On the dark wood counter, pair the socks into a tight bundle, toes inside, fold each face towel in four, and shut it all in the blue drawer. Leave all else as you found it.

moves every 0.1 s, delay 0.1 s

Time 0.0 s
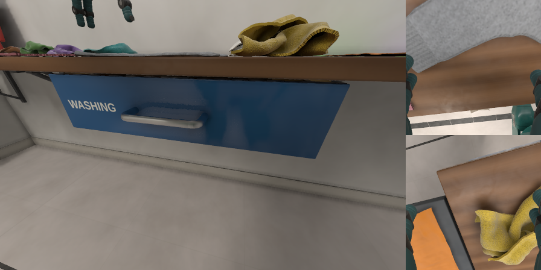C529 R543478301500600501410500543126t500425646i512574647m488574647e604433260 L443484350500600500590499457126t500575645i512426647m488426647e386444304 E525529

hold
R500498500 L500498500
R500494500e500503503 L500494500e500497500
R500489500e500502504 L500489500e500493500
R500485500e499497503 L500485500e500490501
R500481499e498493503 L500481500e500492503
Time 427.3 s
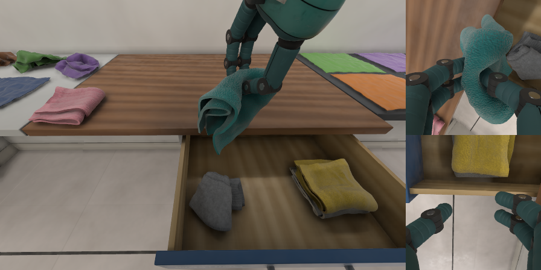C545 R602546282489598516486483597048t500467646i512532647m488532647e639487205 L517525303488591541529542414007t500513645i512489647m488489646e451455291 E500545

R520500498500495502500 L520507489501507500500
R522500498500495502500 L520510489501507500500
R523500498501495502500 L521512489501508500500
R524500498501494502500 L521514489501508500500
R524500497501494502500 L521516490501507500500
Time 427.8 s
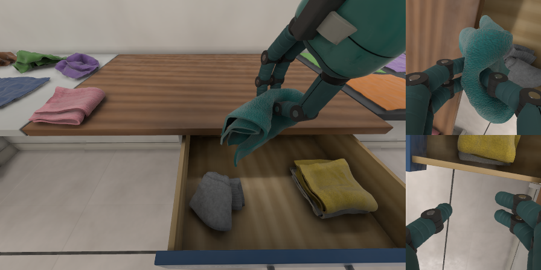C545 R615546281482597515476481595048t500467646i512532647m488532647e640484199 L529531297494590544516544412007t500513645i512489647m488489646e463459289 E500545

R523500497500494502500 L520518491501507501500
R520500497500495502500 L518519492501508501500
R516499498500495501500 L517520493501508500500
R511500499501495501500 L515520495502507500500
R506500500501496501500 L512520498505506500500
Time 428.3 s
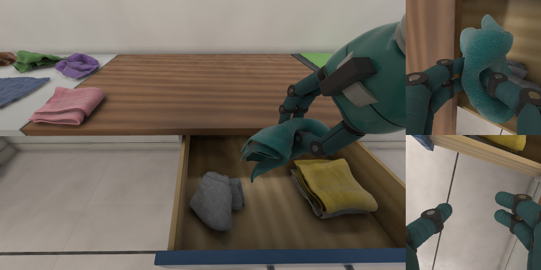C545 R624546279478597514468480592048t500467646i512532647m488532647e640484197 L538541293498589546505546411007t500513645i512489647m488489646e471464286 E500545

R503500500500497501500 L510521502507504500500
L509523505509502500500e515518492
R500500500 L507524509511500500500
L504523513512500500500
L502520516512500500500
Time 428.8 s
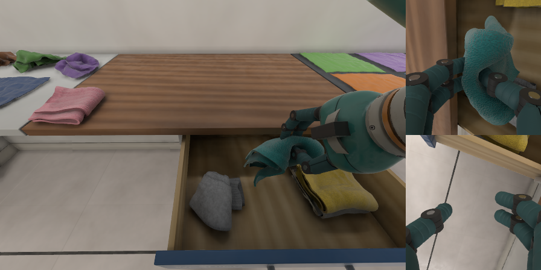C545 R625546279476596513465479591048t500467646i512532647m488532647e640484197 L543554297500579562501562421007t500513645i512488647m488489646e480473281 E500545

L501518517512500500500
L500516516512500500500
L500516503506500500500
L500517490499500500500
L500518483495501500500
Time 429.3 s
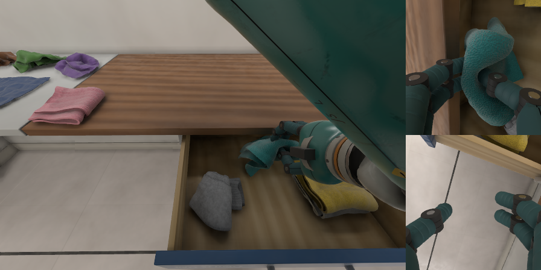C545 R625546279477596513465479591048t500467646i512532647m488532647e640484197 L544562302500569572501572431007t500512645i512488647m488489646e484479277 E500545

L500518481494501500500
L500515482493500500500
L500513485494500500500
L500510488495500500500
L500509489495500500500
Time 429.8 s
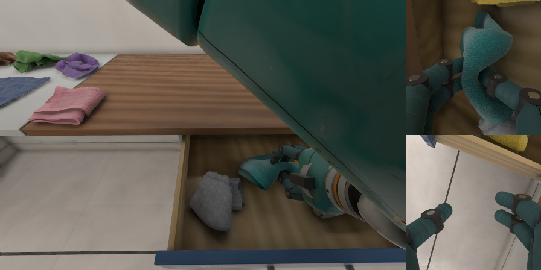C545 R625546279477596513465479591048t500467646i512532647m488532647e640484197 L544571293500577564500564423007t500512645i512488647m488489646e484484275 E500545

L500506492
L500504495498500500500
hold
hold
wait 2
L500501499499500500500
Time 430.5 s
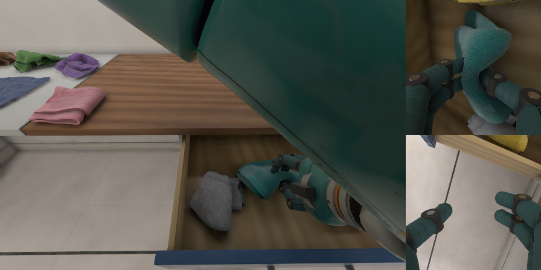C545 R625546279477596513465479591048t500467646i512532647m488532647e640484197 L544573289500580560501560420007t500513645i512488647m488489646e484486275 E500545

L500503498498500500500
L500505496497500500500
L500507495496500501500
L501509494495500501500
L501510493494500500500
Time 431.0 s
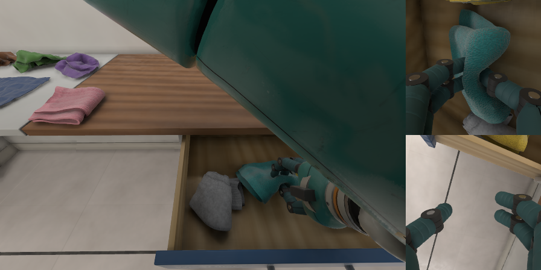C545 R625546279477596513465479591048t500467646i512532647m488532647e640484197 L544575288500582557501557418007t500513645i512489647m488489646e484487275 E500545

L501510493493500500500
L501511495493500500500
L501510496494500500500
L501509497494501500500
L501508498495501500500
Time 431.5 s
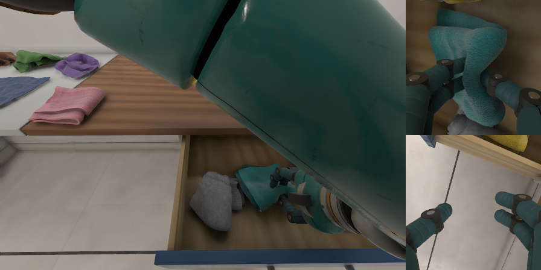C545 R625546279477596513465479591048t500467646i512532647m488532647e640484197 L544581284499589546501546411007t500513645i512489646m488489646e483491274 E500545

L501506499496500500500
L501505499497500500500
L501503500498500500500
hold
hold
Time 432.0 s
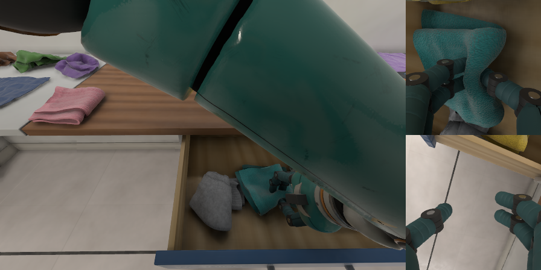C545 R625546279477596513465479591048t500467646i512532647m488532647e640484197 L545584284500591541500541409007t500513645i512489646m488489646e482492273 E500545

hold
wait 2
L500500498497500500500t500490495i500508497m500506498
L500500497495500500500t500502498i500497499m500495500
L500500498495500500500t500515500i500484500m500483501
L500500498495500500500t500518500i500479500m500480500
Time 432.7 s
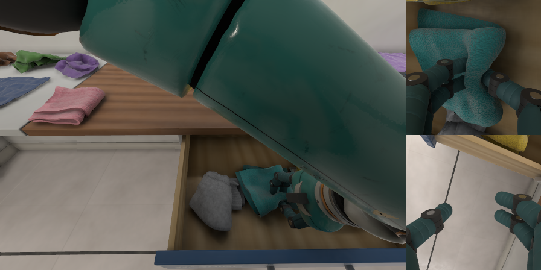C545 R625546279477596513465479591048t500467646i512532647m488532647e640484197 L545584283500593537500537407011t500516645i512488646m488487646e482492274 E500545

L500499498495500500500t500518500i500479500m500481500
L500499498496500500500t500509500i500489500m500490500
L500499498496500500500t500503500i500496500m500496500
L500499498496500500500
L500499498496500500500t500499500i500501500
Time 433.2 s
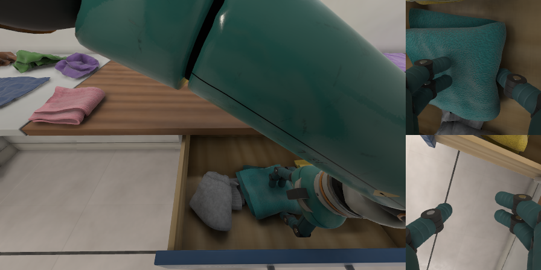C545 R625546279477596513465479591048t500467646i512532647m488532647e640484197 L545584281500596529500529404049t500534645i512467646m488468646e480492275 E500545

L500499498496500500500
L499499498496500500500
L500499498497500500500
L500499497497500500500
L500499497496500500500
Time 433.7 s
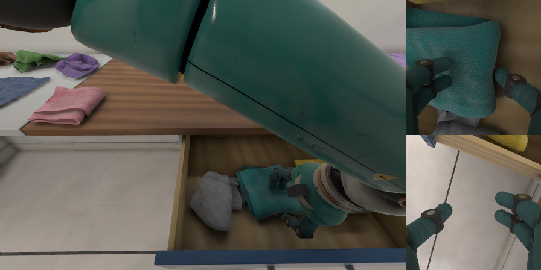C545 R625546279477596513465479591048t500467646i512532647m488532647e640484197 L545583280500598522501522402048t500533645i512468646m488468646e479492275 E500545

L500499499496500500500
L500499500497500500500
L500499501
hold
hold
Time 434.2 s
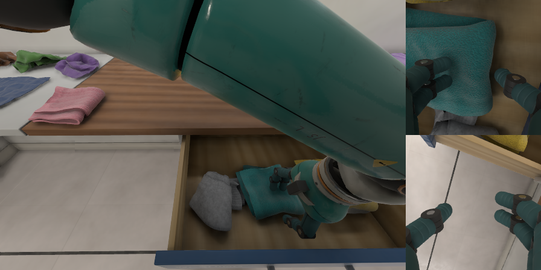C545 R625546279477596513465479591048t500467646i512532647m488532647e640484197 L545583279500598517500517402048t500533645i512468646m488468646e478492276 E500545

hold
L500496500
L500491500499500500500
L500485500
L499481501499499500500
L498475501499498500500
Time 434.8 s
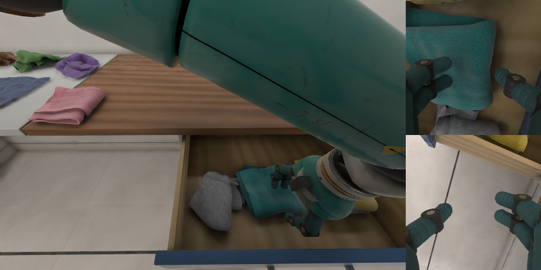C545 R625546279477596513465479591048t500467646i512532647m488532647e640484197 L545579279500599517501517401048t500533645i512468646m488468646e477490277 E500545

L496472502499497500500e492487508
L493471505500496500500e489487509
L489472506500495500500
L486474507500495500500
L485475507500495500500
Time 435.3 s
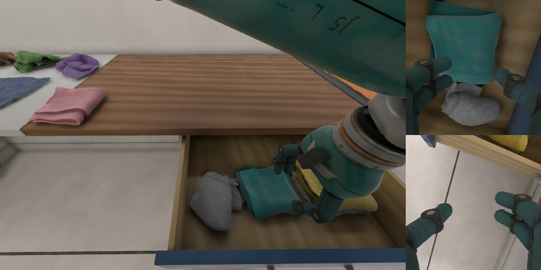C545 R625546279477596513465479591048t500467646i512532647m488532647e640484197 L542565281499599516507516401048t500533645i512468646m488468646e472482282 E500545

L484477507500493500500
L483478506500491501500
L481479506500491501500
L480479507501490500500
L477481507501490500500
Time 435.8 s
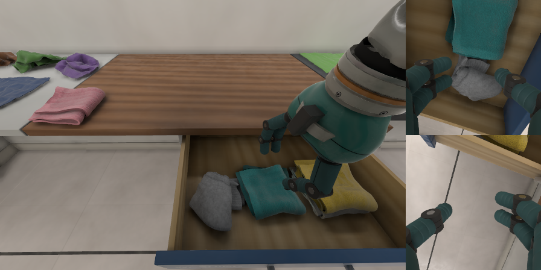C545 R625546279477596513465479591048t500467646i512532647m488532647e640484197 L532552285497599516520516403048t500533645i512468646m488468646e463474287 E500545

L476483506500490500500
L477485506500491501500
L480487505500492501500
L483490504500494500500
L485492504500495500500
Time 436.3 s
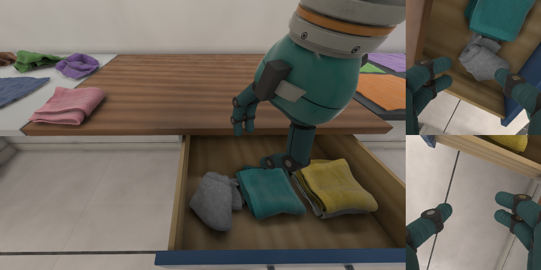C545 R625546279477596513465479591048t500467646i512532647m488532647e640484197 L520543288494599516537517409048t500533645i512468646m488468646e452469290 E500545

L489495503500496501500
L493497502
L496498501500499500500
hold
hold
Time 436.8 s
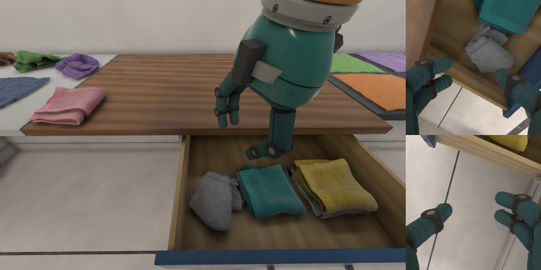C545 R625546279477596513465479591048t500467646i512532647m488532647e640484197 L515540289493599515542517411048t500533645i512468646m488468646e447467291 E500545

hold
L495499501500498500500
L489496503500497500500
L481492506500495500500
L474490508501493500500
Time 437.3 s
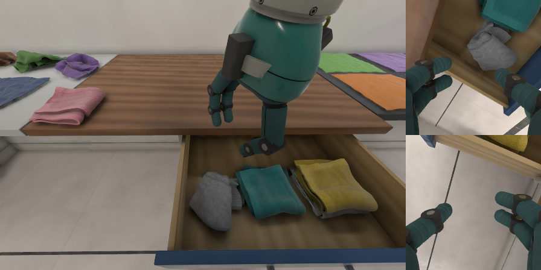C545 R625546279477596513465479591048t500467646i512532647m488532647e640484197 L512539290492599515545517412048t500533645i512468646m488468646e445466291 E500545

L468488510501490501500
L464488512500489501500
L462488514500489500500
L461490514500489500500
L462492514500488501500
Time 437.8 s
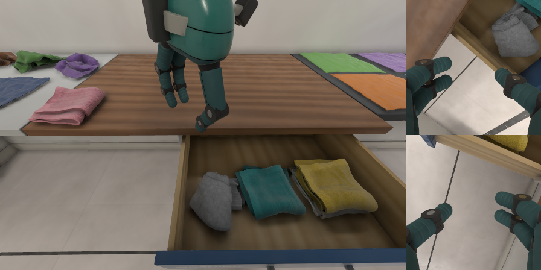C545 R625546279476596513465479591048t500467646i512532647m488532647e640484197 L493532296489598514561518423048t500533645i512468646m488468646e428462290 E500545

L463493515500488501500
L463494516501489501500
L463495517501489500500
L463497517500488500500
L464499517500488501500
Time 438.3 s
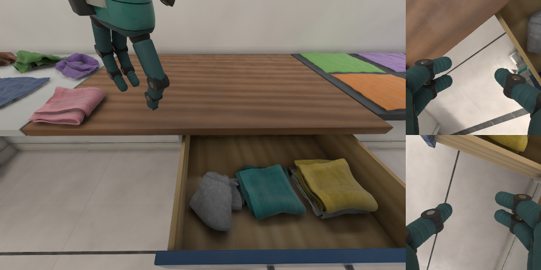C545 R625546279476596513465479591048t500467646i512532647m488532647e640484197 L472529305486598512576519438048t500533645i512468646m488468646e410458285 E500545

L465500518500488501500
L465501519500487501500
L465503519501487501500
L466505520501487501500
L466507521500487501500
